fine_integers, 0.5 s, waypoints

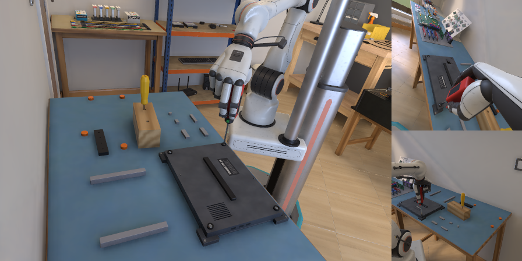R 219 367 961, -2 1 -100, 28 96 0, 35, tips 23 36 176, 34 92 177, 9 92 177, -15 61 79, -31 59 72. Base. Camera 293 1148 1345, 3 -85 -52, -99 -11 13
21943,36688,96082,-4368,-30951,-74,3530,2301,3560,17616,3379,9213,17731,876,9227,17741,-1462,6146,7926,-3122,5909,7228,0,0,0

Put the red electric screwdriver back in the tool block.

21926,36717,96466,-1201,-31190,-67,2028,2960,8152,15934,3087,7133,17018,756,7137,16867,-1483,6170,7880,-3044,5904,7238,-13,12,1
